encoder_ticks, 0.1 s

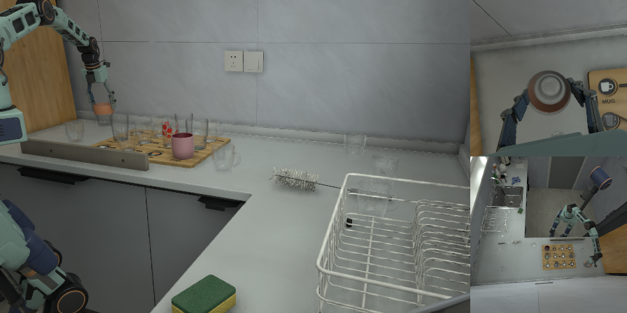R joints -49 66 -6 49 5 50 6, 557 531 123, 21 16 -96, 61 -79 0, 88. Torso joints 380. Base. Camera -111 -1201 447, 61 72 -31, 76 -65 -1
1495,2801,1975,2606,2102,2614,2121,88,380,0,0,2048

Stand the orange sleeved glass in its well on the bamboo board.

1489,2720,1946,2675,2123,2629,2122,70,380,0,0,2048
